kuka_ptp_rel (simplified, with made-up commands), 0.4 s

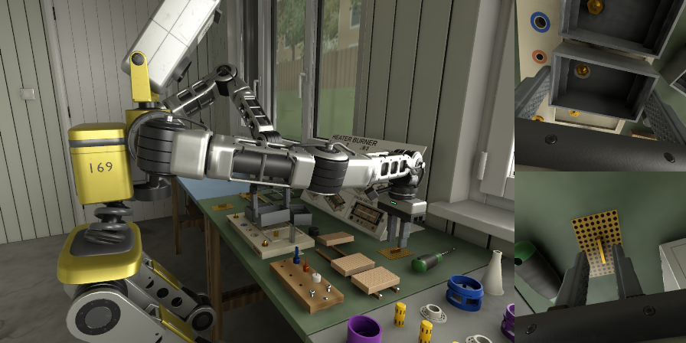R joints 80 21 -78 36 78 -87 17, 612 -261 38, -1 0 -100, 4 100 0, 26. L joints 123 2 -131 106 -61 46 173, 369 -5 71, 2 -4 -100, 100 4 2, 96. Torso joints 301. Base. Camera -6 -779 398, 38 89 -23, 92 -39 -1

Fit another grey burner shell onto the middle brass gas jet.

R: PTP_REL {A1 0.16, A2 0.10, A3 0.02, A4 0.21, A5 0.03, A6 -0.20, A7 0.10}
L: PTP_REL {A1 0.98, A2 -1.31, A3 -2.38, A4 0.37, A5 1.59, A6 -3.59, A7 -1.18}
L: GRIP(90.4)
SET_torso({t1 -1.8})
